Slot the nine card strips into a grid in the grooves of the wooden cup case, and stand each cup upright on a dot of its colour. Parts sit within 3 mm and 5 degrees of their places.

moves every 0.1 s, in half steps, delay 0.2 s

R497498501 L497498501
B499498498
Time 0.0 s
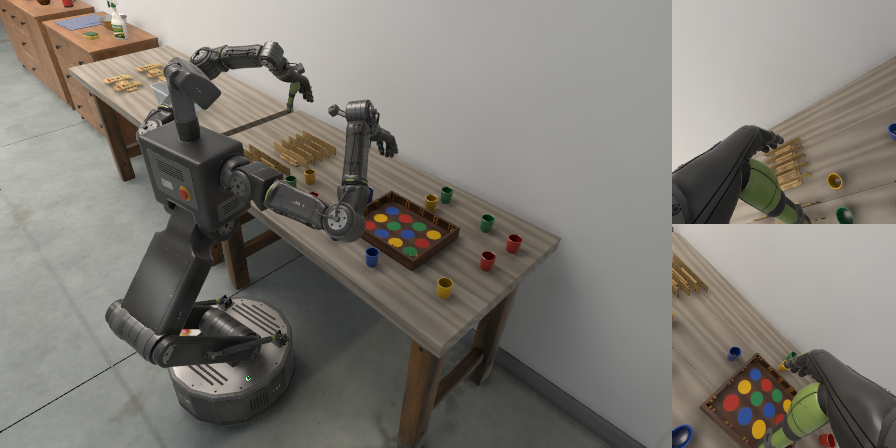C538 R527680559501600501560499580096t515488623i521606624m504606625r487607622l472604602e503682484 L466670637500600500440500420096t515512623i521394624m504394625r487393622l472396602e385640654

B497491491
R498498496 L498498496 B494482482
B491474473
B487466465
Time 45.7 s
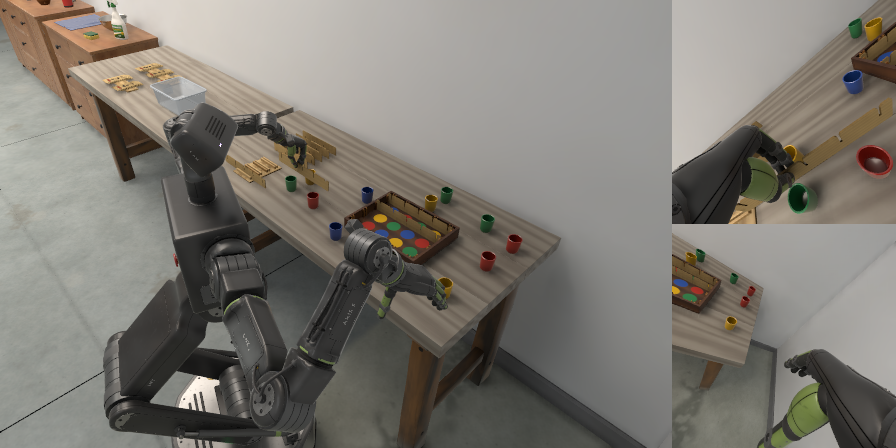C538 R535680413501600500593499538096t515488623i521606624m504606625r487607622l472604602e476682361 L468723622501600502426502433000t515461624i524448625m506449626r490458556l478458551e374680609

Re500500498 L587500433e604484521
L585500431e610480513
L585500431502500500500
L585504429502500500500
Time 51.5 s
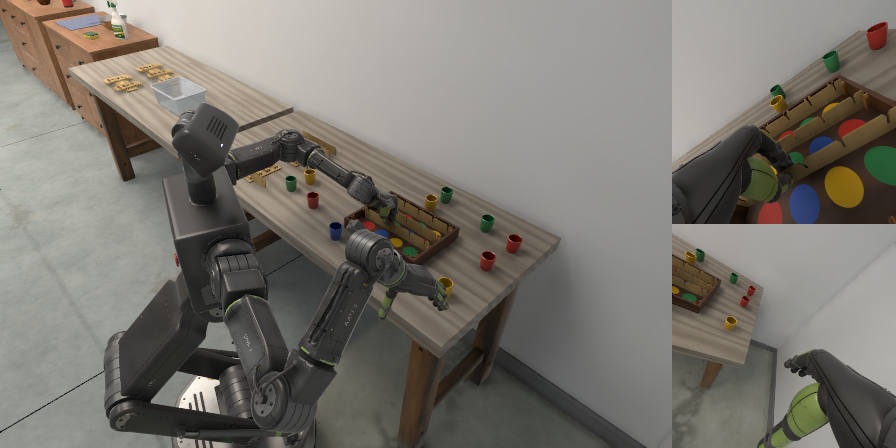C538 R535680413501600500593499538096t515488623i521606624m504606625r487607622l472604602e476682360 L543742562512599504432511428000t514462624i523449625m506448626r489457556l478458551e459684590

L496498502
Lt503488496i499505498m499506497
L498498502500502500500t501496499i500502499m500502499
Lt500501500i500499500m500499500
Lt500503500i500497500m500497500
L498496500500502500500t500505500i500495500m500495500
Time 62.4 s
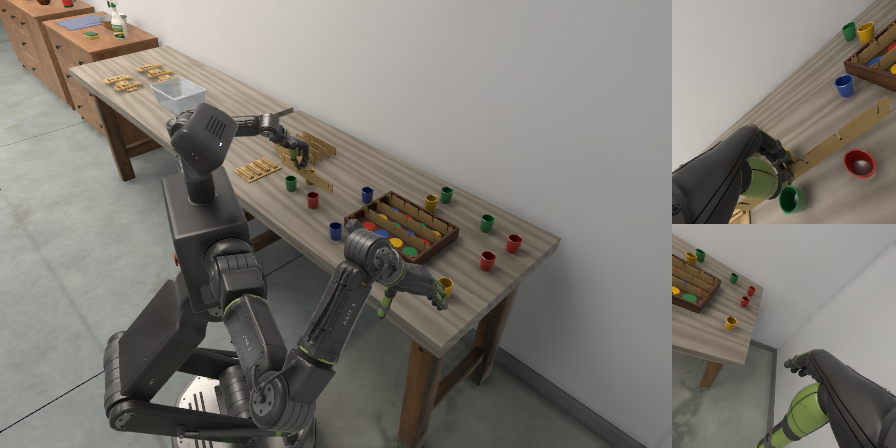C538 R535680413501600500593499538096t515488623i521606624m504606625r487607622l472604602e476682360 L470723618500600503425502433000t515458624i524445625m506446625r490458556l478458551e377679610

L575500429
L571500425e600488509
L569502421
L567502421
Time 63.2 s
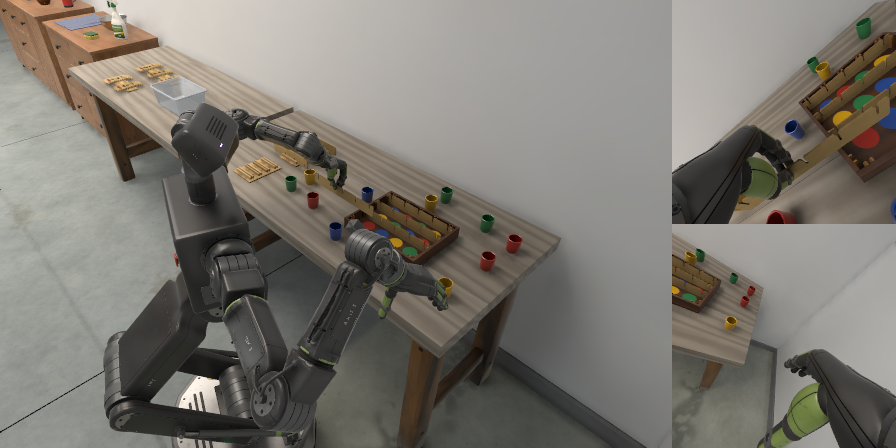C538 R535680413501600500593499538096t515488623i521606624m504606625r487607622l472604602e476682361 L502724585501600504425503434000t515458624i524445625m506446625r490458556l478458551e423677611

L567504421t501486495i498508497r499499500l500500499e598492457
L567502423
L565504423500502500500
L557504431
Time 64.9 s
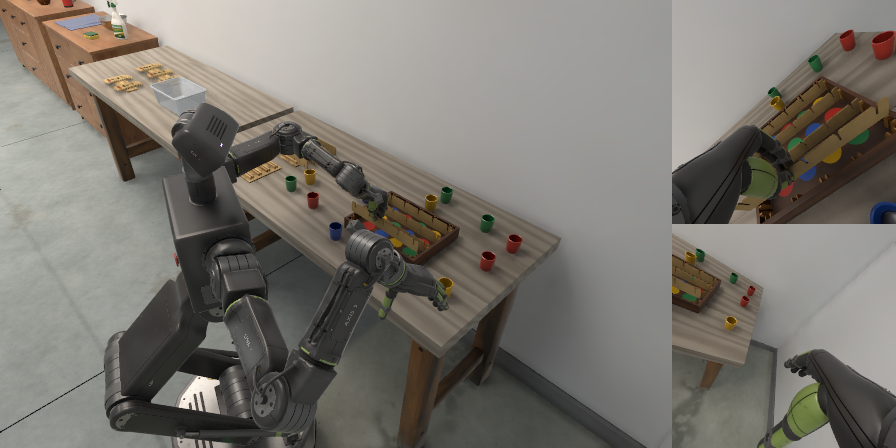C538 R535680413501600500593499538096t515488623i521606624m504606625r487607622l472604602e476682360 L531729552502600505425505434000t515459624i523446625m506446625r489457556l478458551e459678590

hold
hold
Lt500486494
L498502500
L498506498498502500500
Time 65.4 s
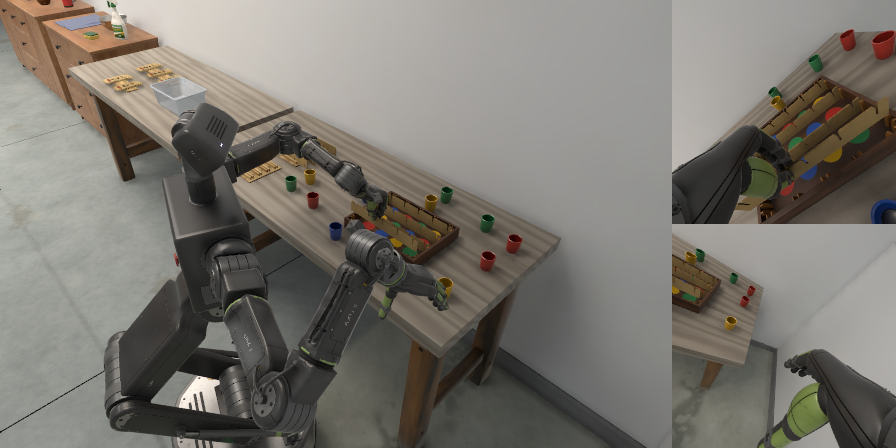C538 R535680413501600500593499538096t515488623i521606624m504606625r487607622l472604602e476682360 L530729552502600505425505434000t515459624i523446625m506446625r489457556l478458551e458678591

L498508498
L500508500
hold
L498500500
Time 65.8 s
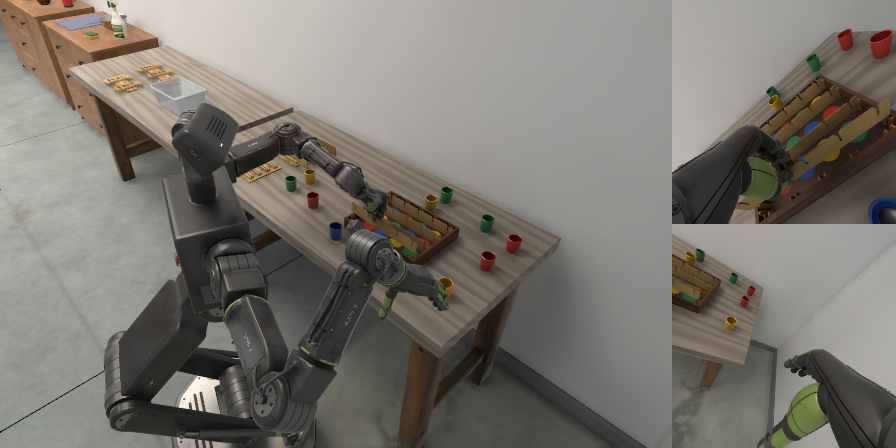C538 R535680413501600500593499538096t515488623i521606624m504606625r487607622l472604602e476682360 L530730551502600505424504435000t515459624i523446625m506446625r489457556l478458551e458679591

hold
L496498500
hold
hold
L496502500500498500500
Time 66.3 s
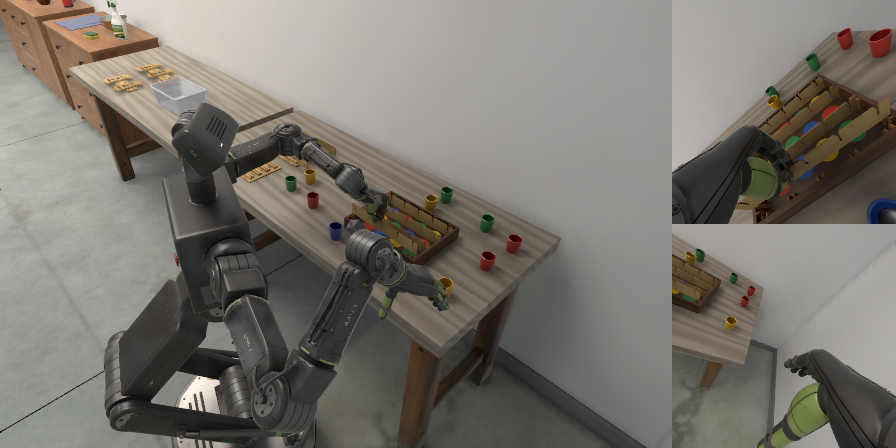C538 R535680413501600500593499538096t515488623i521606624m504606625r487607622l472604602e476682360 L530731551502600505424504435000t515459624i523446625m506446625r489457556l478458551e458679590

L496510500
L498516500
L500512498
L502504498
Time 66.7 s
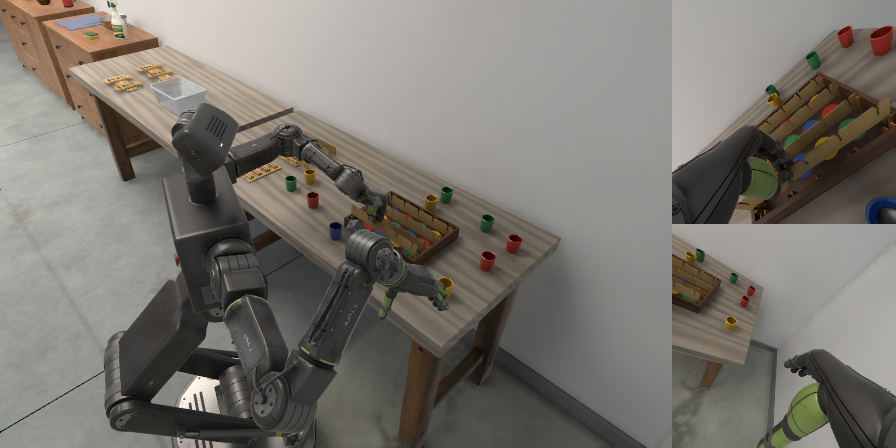C538 R535680413501600500593499538096t515488623i521606624m504606625r487607622l472604602e476682360 L530733551501600505425504434000t515459624i523446625m506446625r489457556l478458551e459680590

L500506498500500498500
L498516500498500498500
L496524504496500496500
L494526504
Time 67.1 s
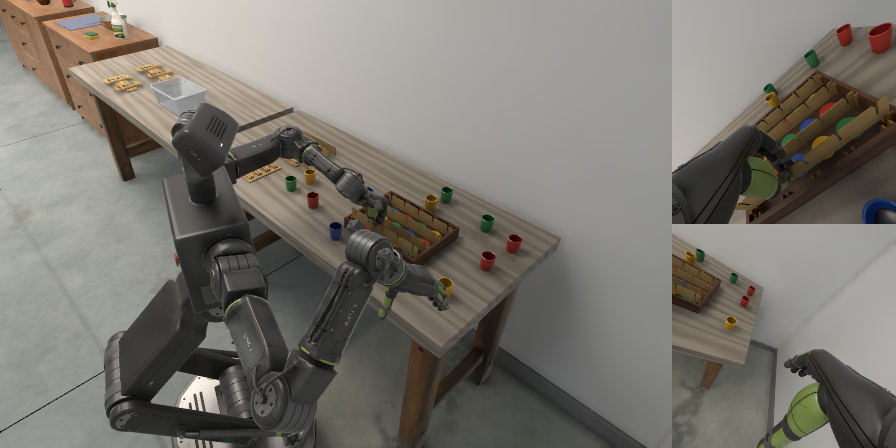C538 R535680413501600500593499538096t515488623i521606624m504606625r487607622l472604602e476682361 L530736551502600504425504434000t514459624i523446625m506446625r489457556l478458551e459682590

L496524502498500498500
L496518502498500498500
L496510502
hold
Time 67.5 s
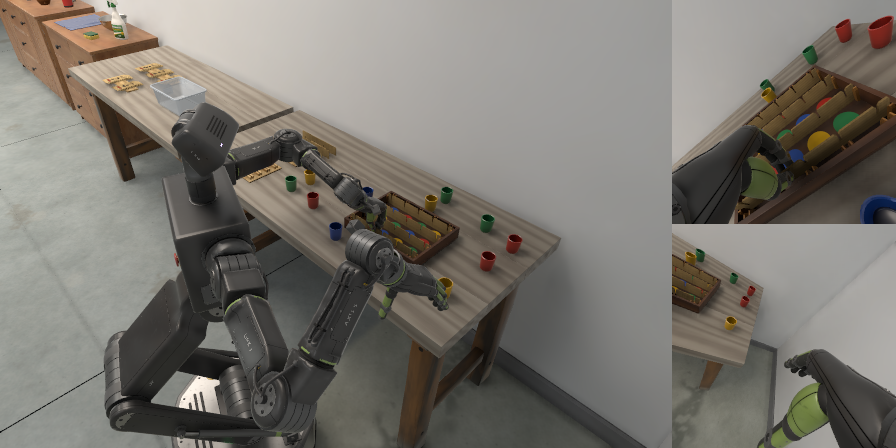C538 R536680413501600500593499538096t515488623i521606624m504606625r487607622l472604602e476682360 L530741551504600502425504434000t514459624i523446625m506446625r489457556l478458551e458685591

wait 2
Lt499500500i500497500m501496500l501500500
Lt499500500i499496500
Lt500499500
Lt500499500i499496500m501496500
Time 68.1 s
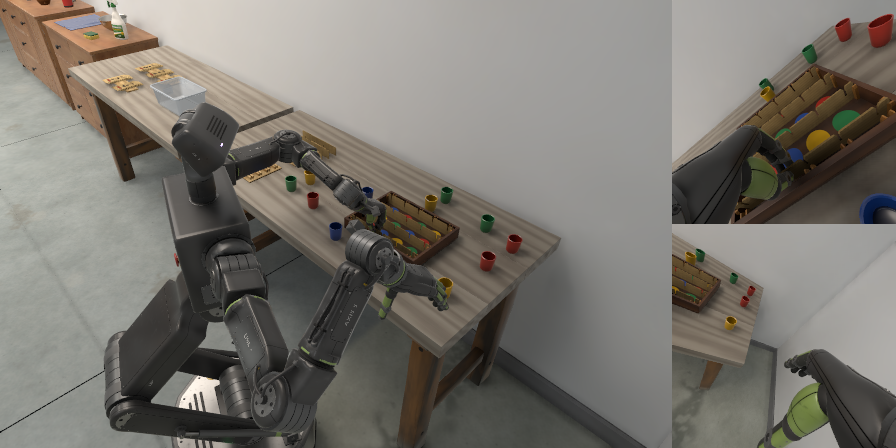C538 R535680413501600500593499538096t515488623i521606624m504606625r487607622l472604602e476682360 L530742551504600502425505434000t514459624i523444625m506444625r489457556l478458551e457686591

Li501497500m500496500
Li501497500
Li501498500
Li501499500
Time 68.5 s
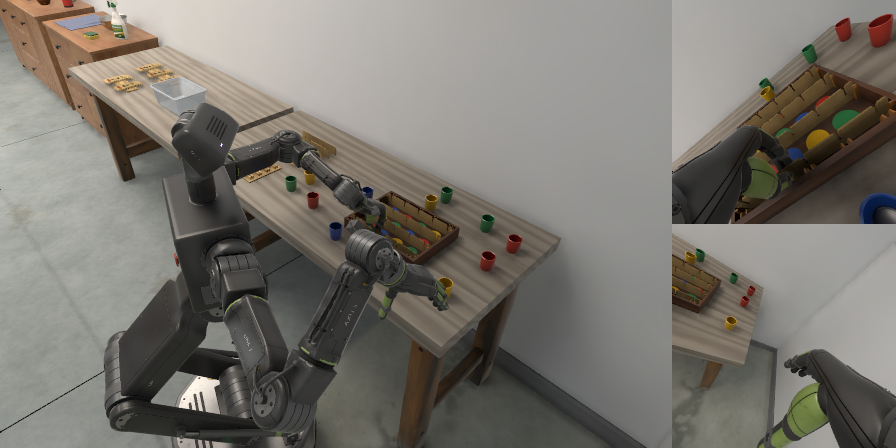C538 R535680413501600500593499538096t515488623i521606624m504606625r487607622l472604602e476682360 L530742551504600502425505434005t514459624i523439625m507439625r489457556l478458551e457686591

hold
hold
L498484502t501519500i500493500m500492500r501503510l501502508
L498468502t501522500e502478500
L498442500t501516500r500502508e500468502
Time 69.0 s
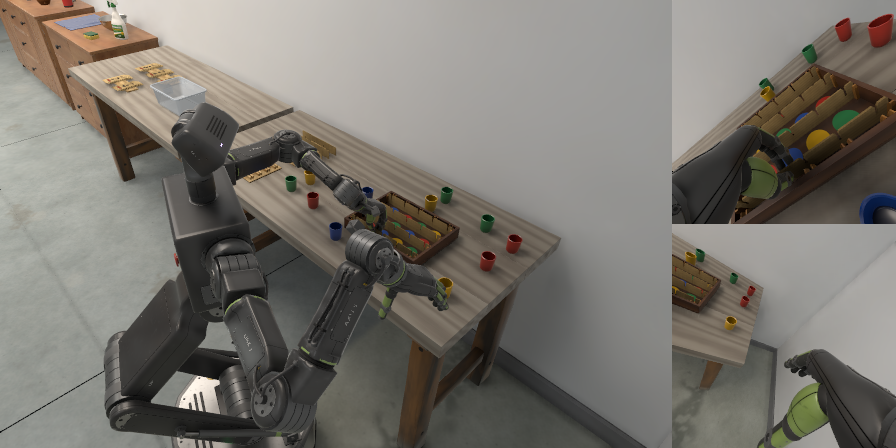C538 R535680413501600500593499538096t515488623i521606624m504606625r487607622l472604602e476682360 L530741551504600502425505434010t514462624i524437625m507437625r490458558l479459552e457685591

Re500500500 L496422498t500508500l500501502e500460500
L498410500t500499500l500500501e498454502
L498416500l500500501e500460498
L498434502e500466496
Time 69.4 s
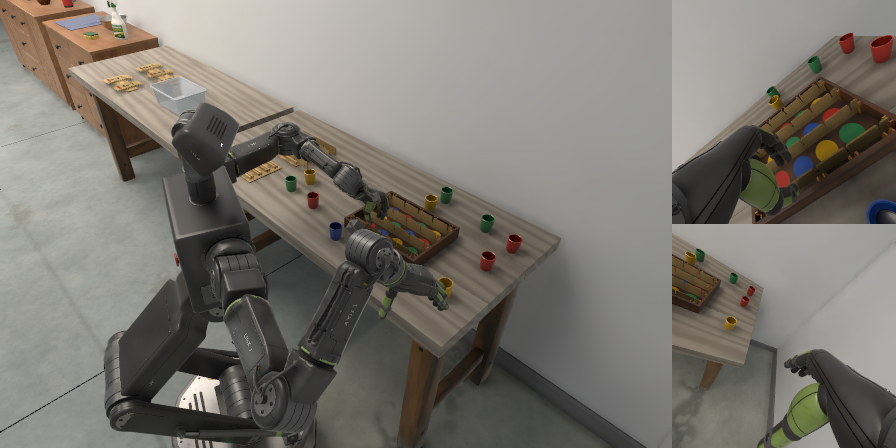C538 R535680413501600500593499538096t515488623i521606624m504606625r487607622l472604602e476682360 L530726551504600502425505434032t515478624i524431625m507431625r490460566l479461559e457677592

L496462502t500499500
L498478502
hold
hold
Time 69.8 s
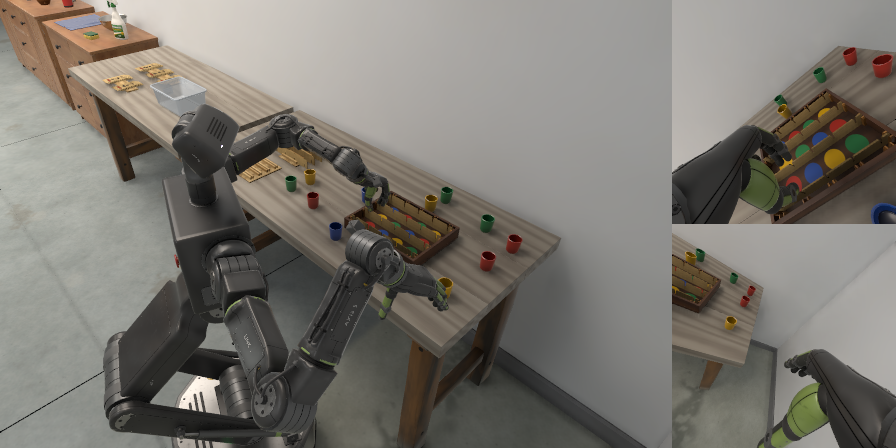C538 R535680413501600500593499538096t515488623i521606624m504606625r487607622l472604602e477682361 L530716551504600502425505434030t515476624i524431625m507431625r490460566l479461559e457672591

hold
B502504496
B510514483
B519526468
B526535457
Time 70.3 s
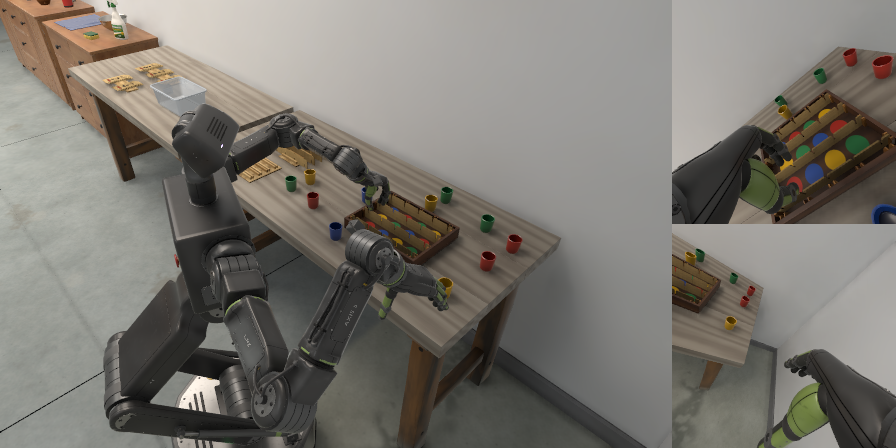C538 R535680412501600500593499537096t515488623i521606624m504606625r487607622l472604602e475682362 L531716551504600502424505435030t515476624i524431625m507431625r490460566l479461559e460672593

B528538455
B524534460
B516523472
L496494486
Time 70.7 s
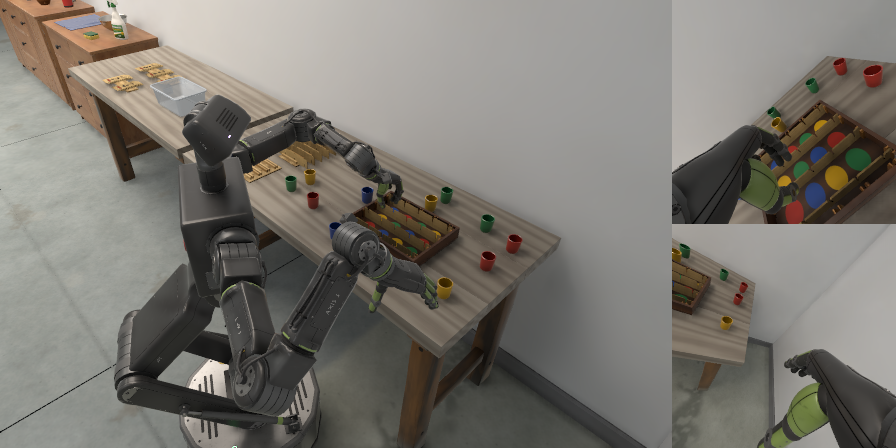C538 R530679418501600499597499525096t515488623i521606624m504606625r487607622l472604602e464682374 L544716555505600501417504445030t515476624i524431625m507431625r490460566l479461559e479672605

hold
hold
hold
hold
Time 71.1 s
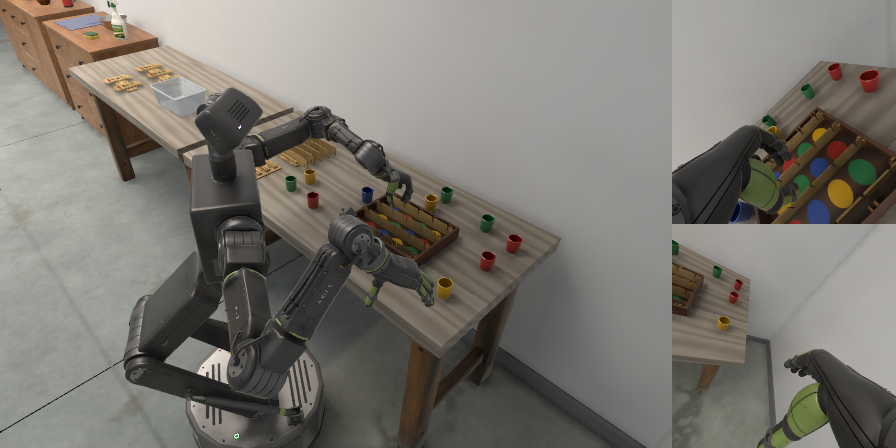C538 R529680416501600500598499522096t515488623i521606624m504606625r487607622l472604602e462683375 L547716553505600502415505448030t515476624i524431625m507431625r490460566l479461559e482672606

hold
hold
hold
hold
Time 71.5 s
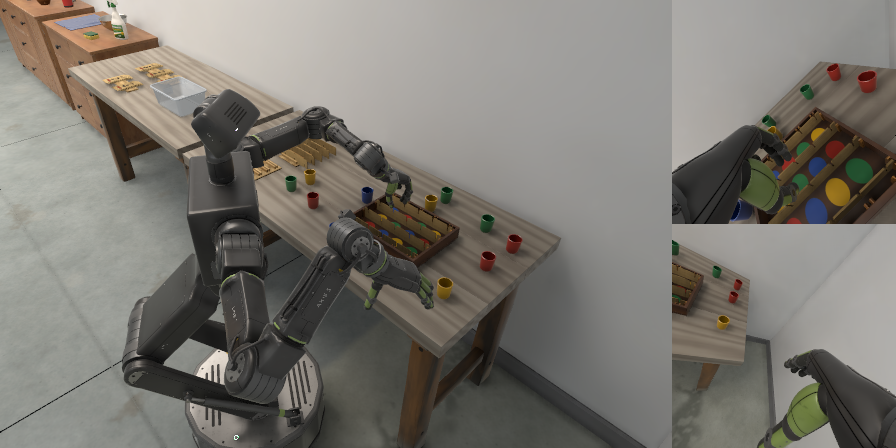C538 R529680418501600500598499522096t515488623i521606624m504606625r487607622l472604602e462682375 L547716554504600501415504447030t515476624i524431625m507431625r490460566l479461559e482672606

hold
L492498514t500503500i500497500m500497500
L487500529
L476500549500498500500i500497500
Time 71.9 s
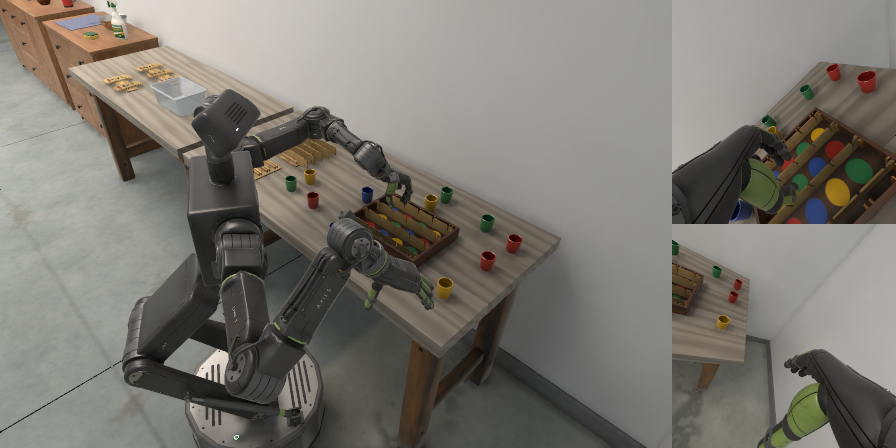C538 R529680417501600500598499522096t515488623i521606624m504606625r487607622l472604602e462682375 L547716554505600502415505448030t515476624i524431625m507430625r490460566l479461559e481672607

L465500567500496500500
L458500585498496500500
L454500596498496502500e428504564
L453500598e420498561
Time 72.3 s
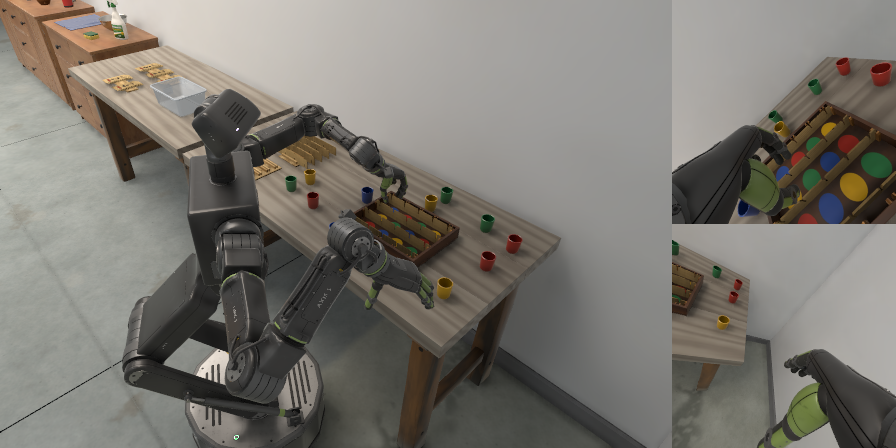C538 R529680417501600500598499522096t515488623i521606624m504606625r487607622l472604602e462682375 L542716566505600502416505446036t515479624i524428625m507428625r490460566l479461559e472674617

L453500598500496502500
L453502598
L453502598500496500500
L453504598500494500500
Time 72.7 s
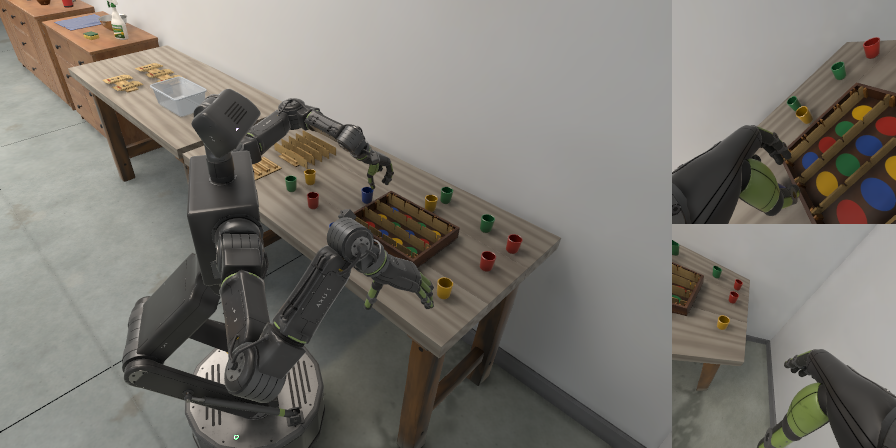C538 R529680417501600500598499522096t515488623i521606624m504606625r487607622l472604602e462682375 L532717587503600501417503444036t515479624i524428625m507428625r490460566l479461559e453675630

L453504598
L452506596498496502500
L452506596498494502500
L455506598
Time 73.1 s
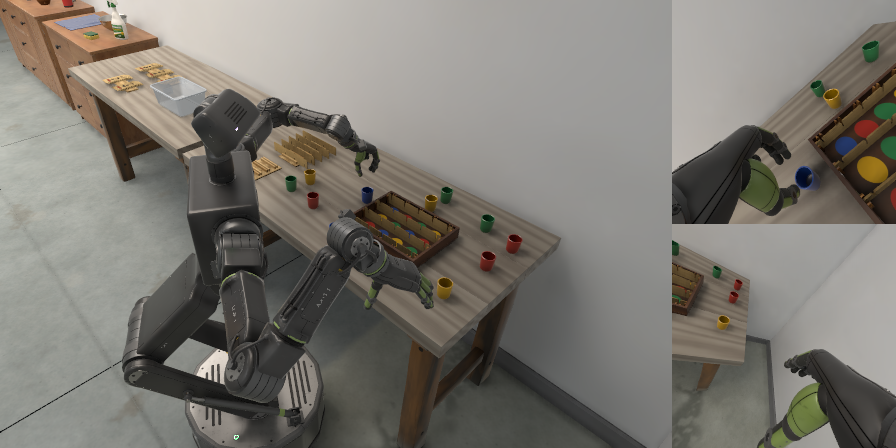C538 R529680417501600500598499522096t515488623i521606624m504606625r487607622l472604602e462682375 L522718609503600501419503441036t515479624i524428625m507428625r490460566l479461559e433678637

L455508598500496500500
L454510596500496500500
L454510596500496500500
L454510596500496502500
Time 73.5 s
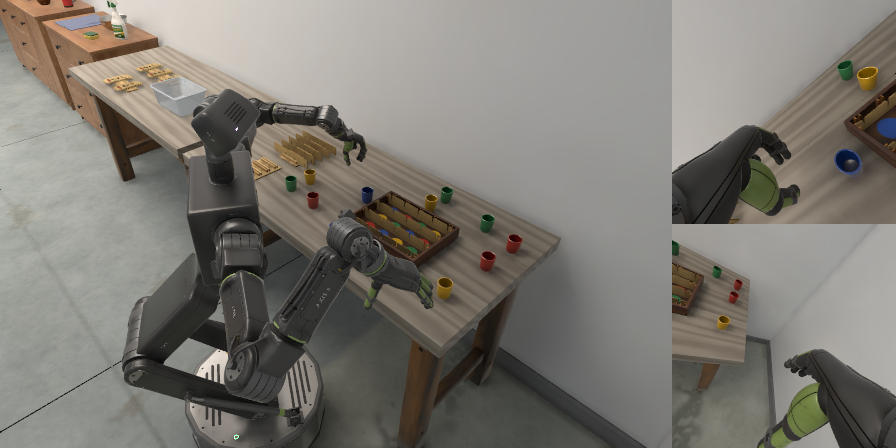C538 R529680417501600500598499522096t515488623i521606624m504606625r487607622l472604602e462682375 L512720630502600500421502438036t515479624i524428625m507428625r490460566l479461559e416680638

L455510598500496502500
L456510595500496500500
L456510595500496500500
L456508595500496500500
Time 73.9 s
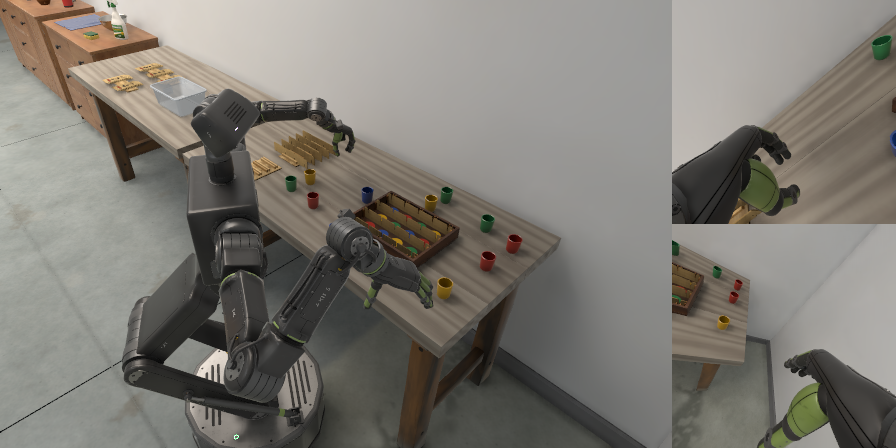C538 R529680417501600500598499522096t515488623i521606624m504606625r487607622l472604602e462682375 L502722652501600500423501436036t515479624i524428625m507428625r490460566l479461559e405680637

L454508596
L455508598500498500500
L456510595500496500500
L456510595
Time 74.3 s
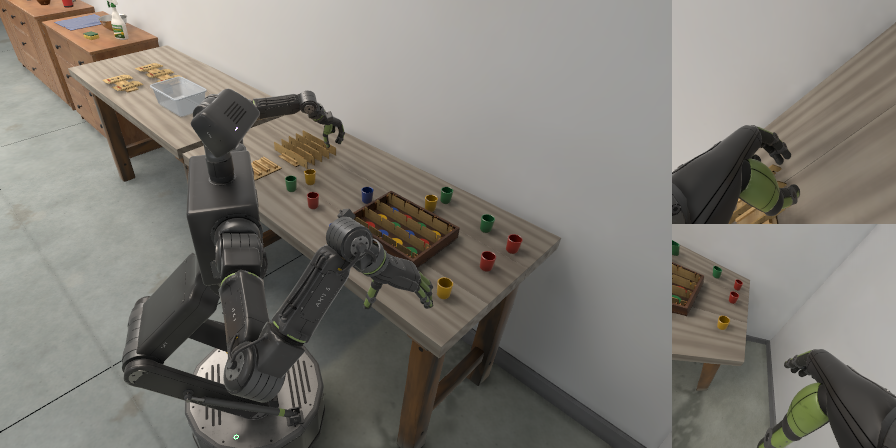C538 R529680417501600500598499522096t515488623i521606624m504606625r487607622l472604602e462682375 L492724673501600500424501435036t515479624i524428625m507428625r490460566l479461559e400680636

L456508595
L456508595502498502500
L458510595
L463510586500498500500
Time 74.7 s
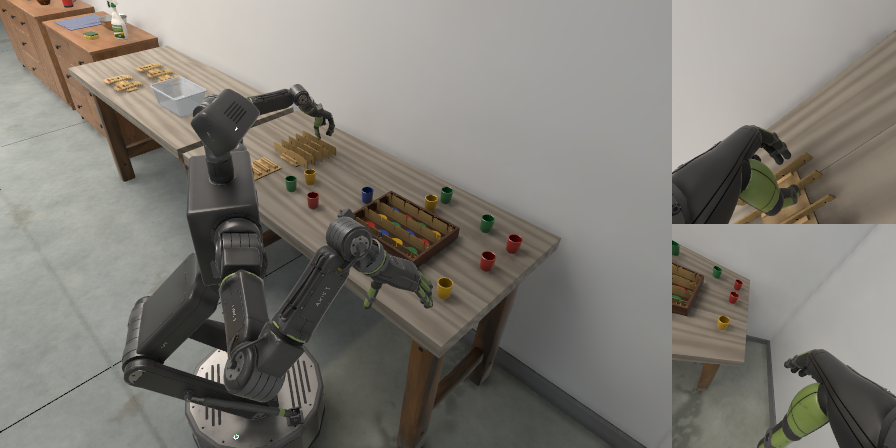C538 R529680417501600500598499522096t515488623i521606624m504606625r487607622l472604602e462682375 L483727695501600499426500433036t515479624i524428625m507428625r490460566l479461559e402680637

L468512571500496500500
L480516544
L491520520
L497512505
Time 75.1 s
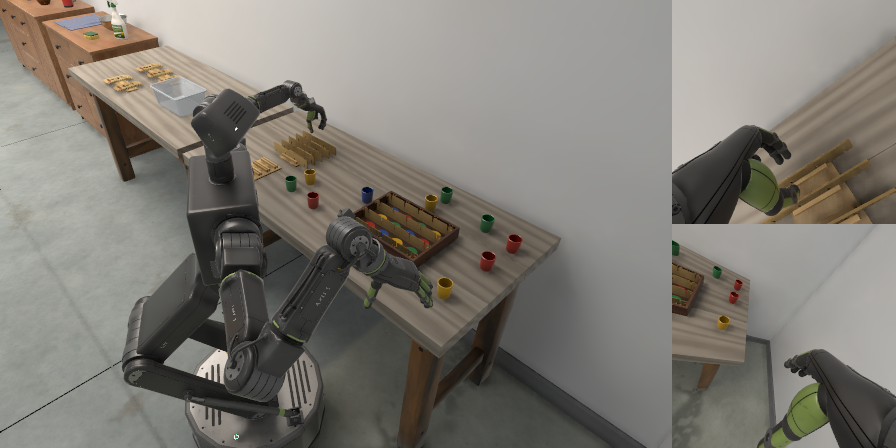C538 R529680417501600500598499522096t515488623i521606624m504606625r487607622l472604602e462682375 L475730712501600499427500431036t515479624i524428625m507428625r490460566l479461559e410681638

hold
hold
hold
hold
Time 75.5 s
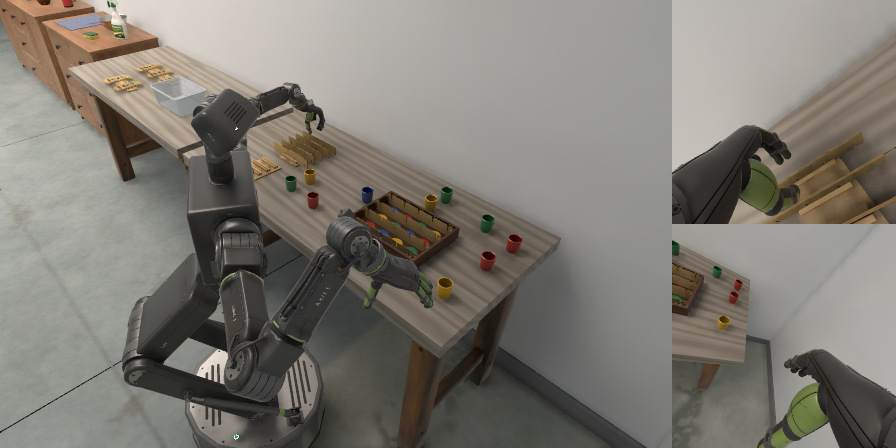C538 R529680417501600500598499522096t515488623i521606624m504606625r487607622l472604602e462682375 L474732714500600500427500431036t515479624i524428625m507428625r490460566l479461559e411681638

hold
L502498498
hold
L502498498
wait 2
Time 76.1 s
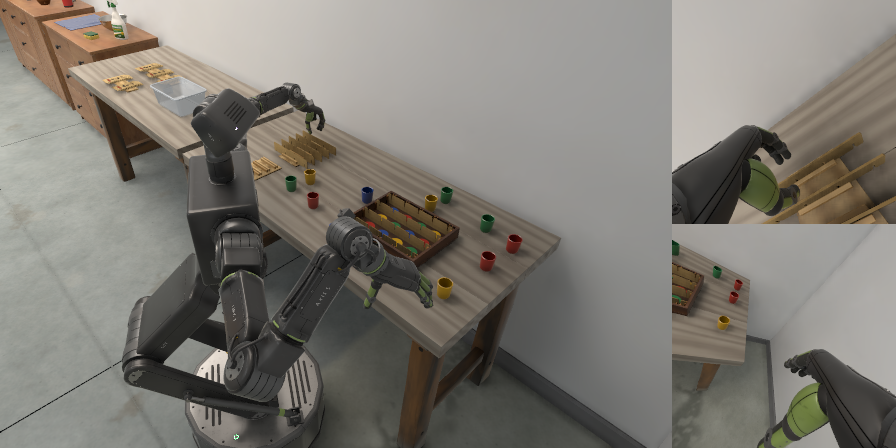C538 R529680417501600500598499522096t515488623i521606624m504606625r487607622l472604602e462682375 L475732713500600500427500431036t515479624i524428625m507428625r490460566l479461559e411681638

L505508495500502500500t500495500i500504500m500506500
L511520492
L516534489500504502500t500495500i500504500m500506500
L516542489t500496500i500504500m500506500
L511538492502502500500t500496500i500504500m500506500
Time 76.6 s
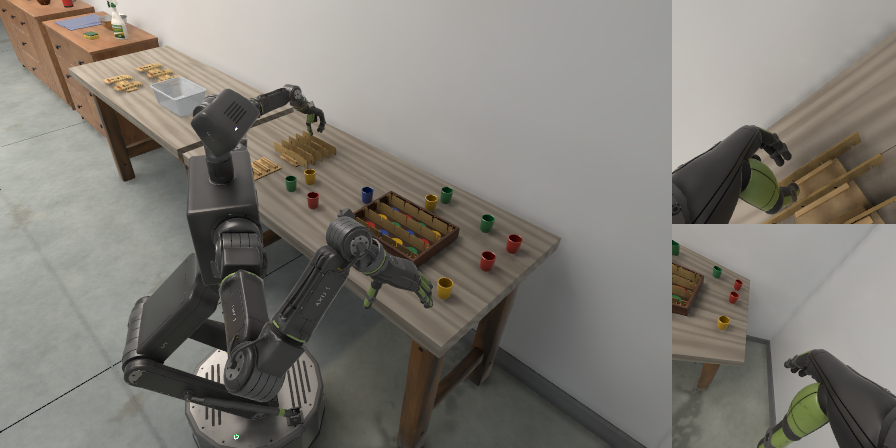C538 R529680417501600500598499522096t515488623i521606624m504606625r487607622l472604602e462682375 L476736712500600500426500432028t515475624i524431625m507433626r490460566l479461559e412682638

L504528497i500504500m500506500
L500514498t500496500i500504500m500506499
Lt500496500i500504500m500506499
Li500504500m500505500
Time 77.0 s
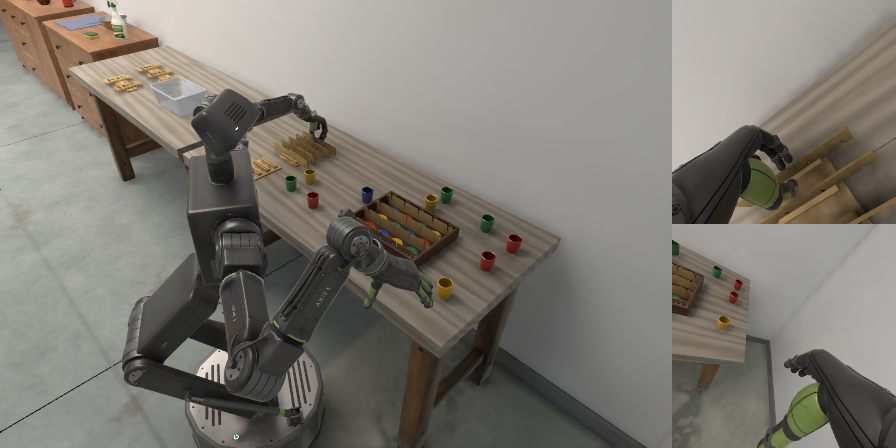C538 R529680417501600500598499522096t515488623i521606624m504606625r487607622l472604602e462682375 L478744711500600500425500433018t515471624i524436625m507440626r490460566l479461559e412683638

Lt499496500i500504500m500504500
Lt499496500i500504500m500505500
Lt500496500i500505500m499500500
Lt500496500i500505500
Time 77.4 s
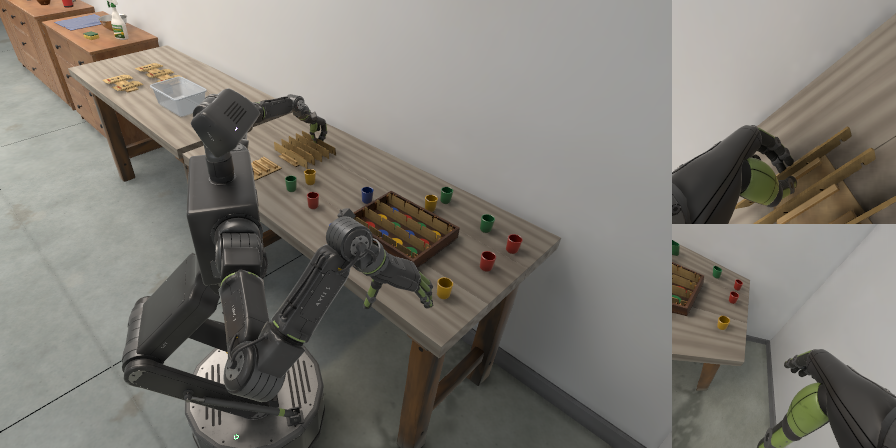C538 R529680417501600500598499522096t515488623i521606624m504606625r487607622l472604602e462682375 L478744711500600500425500433008t515466624i524441625m507445625r490460566l479461559e412683638

Lt500496500i500505500
Lt500496500i500505500
Lt500495500i499500500
Lt500497499i499503499m500502499
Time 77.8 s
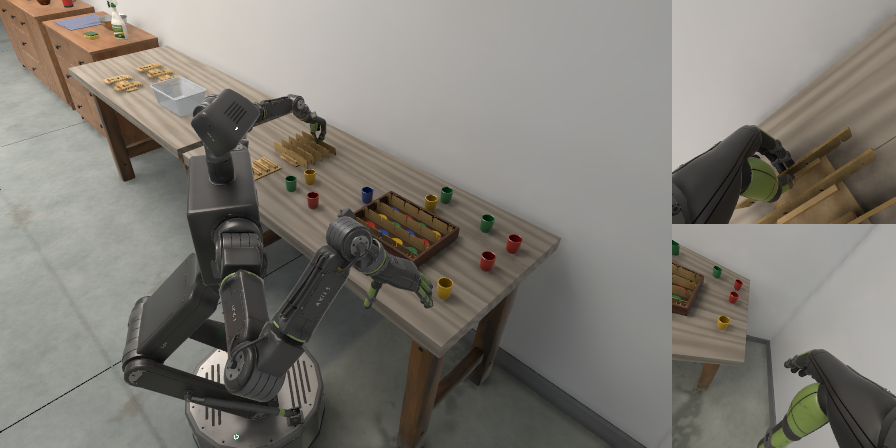C538 R529680417501600500598499522096t515488623i521606624m504606625r487607622l472604602e462682375 L478744711500600500425500433002t515462624i524445626m506445626r490460566l479461559e412683638

Lt501491497i498506498m500505498r500500498l500500499
Lt502486494i498510496m500508496r500500497l501500497
Lt502484493i498510496m500508496
L500494500t502484494i498511496r500500497l501499497
L500486498i498510496m499508497r500500497
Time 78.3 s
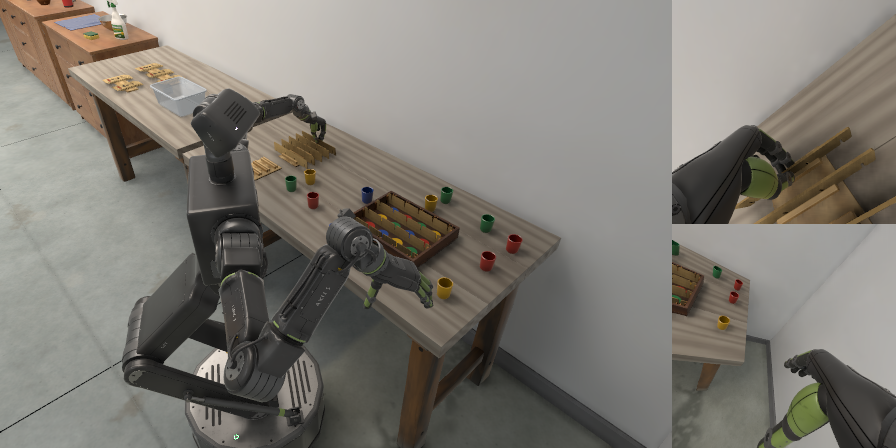C538 R529680417501600500598499522096t515488623i521606624m504606625r487607622l472604602e462682375 L478744711500600500425500433000t515460624i524446626m506446625r490460564l479461558e412683638

L500476498l500500498
L500466498m499507497r500500497l500500498
L500454498
L500442498t501482493r500499497l500499498
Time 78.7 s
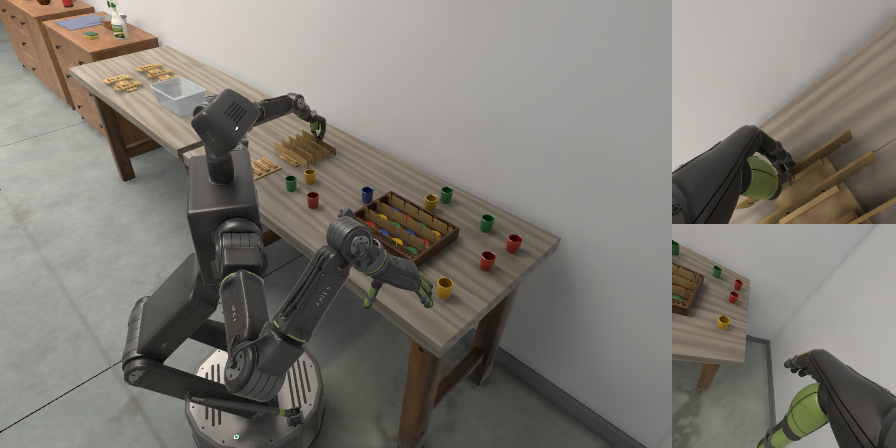C538 R529680417501600500598499522096t515488623i521606624m504606625r487607622l472604602e462682375 L478740711500600501425500433000t515460624i524447625m506447625r490460561l479460555e412683638

L500446500
L500462500
L502478498i498508497r500499498l500499498
hold
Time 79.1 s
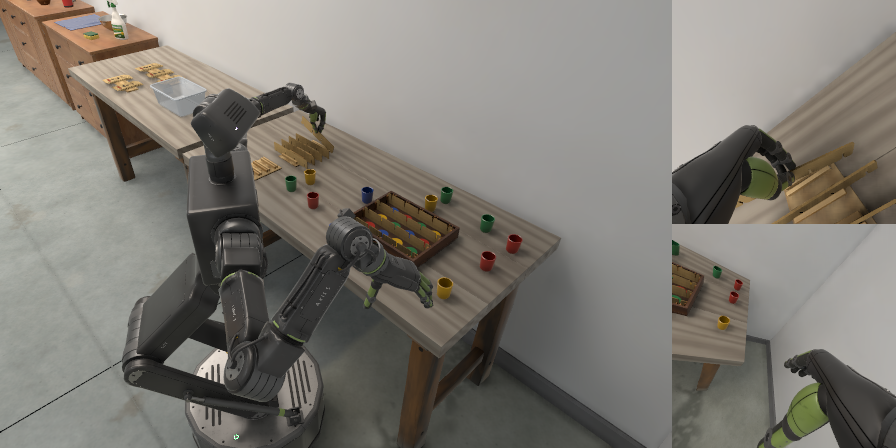C538 R529680417501600500598499522096t515488623i521606624m504606625r487607622l472604602e462682375 L478730711500600501426500433000t515460624i524448625m506447625r490459558l478459553e411681638

hold
Lr500498499
hold
hold
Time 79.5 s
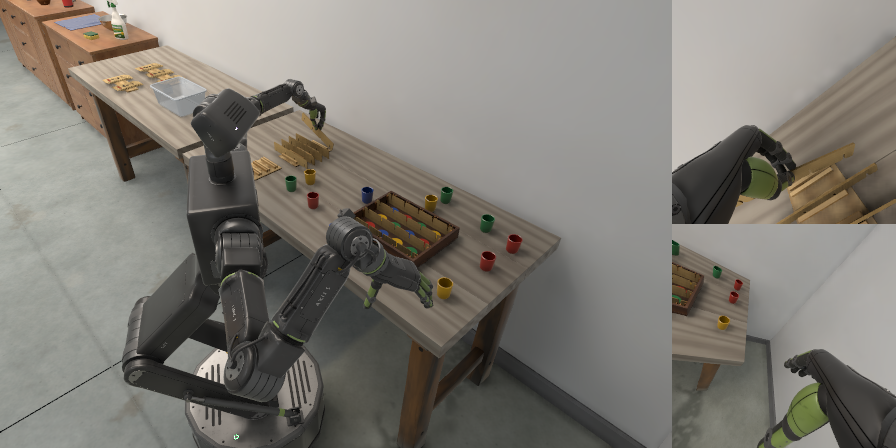C538 R529680417501600500598499522096t515488623i521606624m504606625r487607622l472604602e462682375 L478728711500600500425500433000t515460624i524448625m506447625r490457556l478458551e411681638

L506496491500502500500
L514496477498506500500
L527494459498510500500
L540492440498514500500
L551490424498516500500
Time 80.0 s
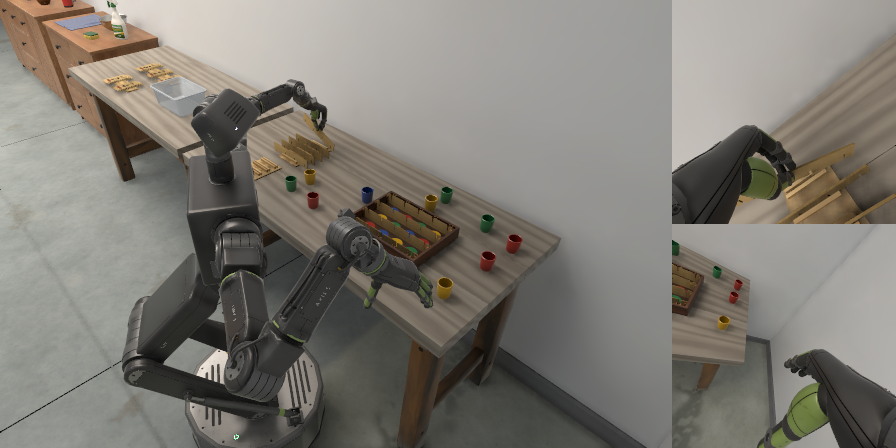C538 R529680417501600500598499522096t515488623i521606624m504606625r487607622l472604602e462682375 L481728706500600500423500437000t515460624i524448625m506447625r490457556l478458551e410681638

L556490417498518500500
L559490412496520501500
L559490412496522501500
L559490412496522501500
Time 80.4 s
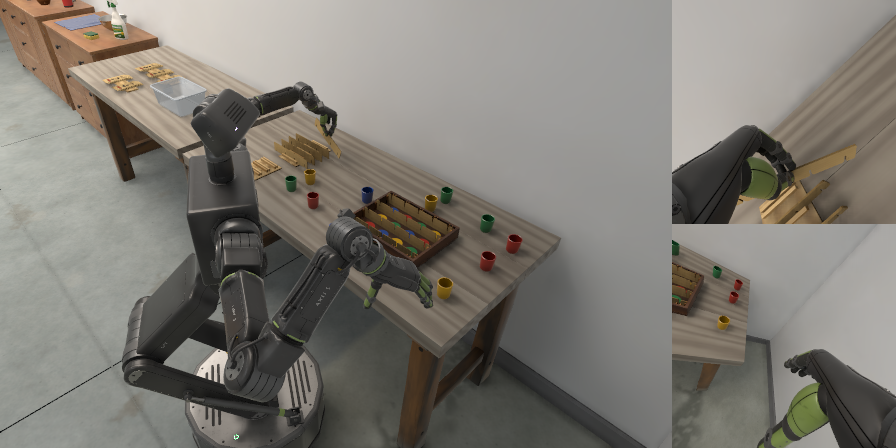C538 R529680417501600500598499522096t515488623i521606624m504606625r487607622l472604602e462682375 L493726689499600498415498448000t514460624i524448625m506447625r490457556l478458551e408681638

L557490410496522499500
L555492411496522499500
L555492411496522501500
L555492411496522501500e533498502
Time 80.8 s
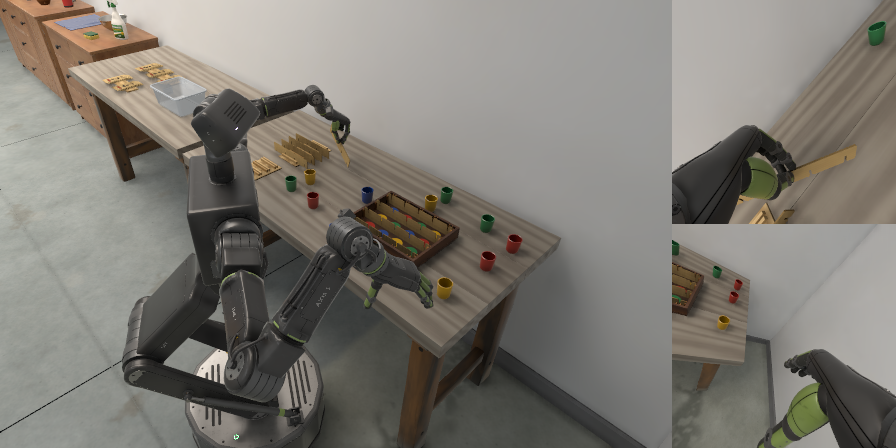C538 R529680417501600500598499522096t515488623i521606624m504606625r487607622l472604602e462682375 L505724669499600496407497463000t514460624i524448625m506447625r490457556l478458551e412681638

L555492411496522501500t504483493
L553494411496522501500
L551496410496524501500
Re500500498 L550496408496526499500e544498498
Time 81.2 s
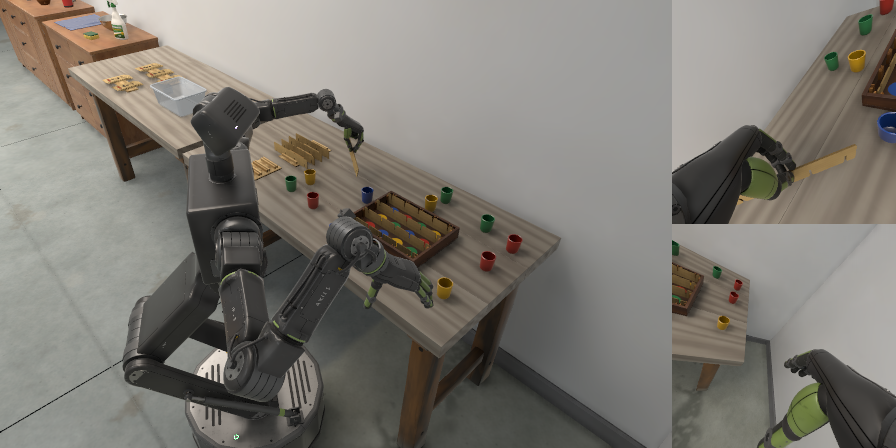C538 R529680417501600500598499522096t515488623i521606624m504606625r487607622l472604602e462682375 L517723649497600494402496479000t515460624i524448625m506447625r490457556l478458551e420681638

L548496408496526499500e546496498
L546494408496526499500e548500495
L546498406496526501500e555502492
L546498406496526501500
